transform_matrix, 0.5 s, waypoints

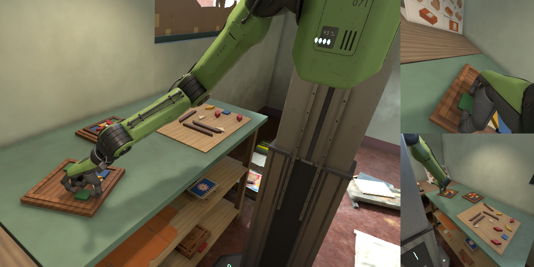R 413 -498 25, 4 2 -100, 43 -90 0, 26, tips 16 19 106, 16 75 108, 6 44 72, -10 40 65. Base. Camera 723 84 572, -75 -47 -47, -57 81 9
matrix: 0.904 0.426 0.045 0.413 0.425 -0.905 0.018 -0.498 0.048 0.003 -0.999 0.025; gripper: 0.026; thumb: 0.016 0.019 0.106; index: 0.016 0.075 0.108; middle: 0.006 0.044 0.072; ring: -0.010 0.040 0.065
base: 0.000 0.000 0.000

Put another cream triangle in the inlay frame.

matrix: 0.897 0.438 0.061 0.381 0.440 -0.897 -0.041 -0.517 0.037 0.064 -0.997 0.049; thumb: 0.016 0.019 0.107; middle: 0.006 0.043 0.074
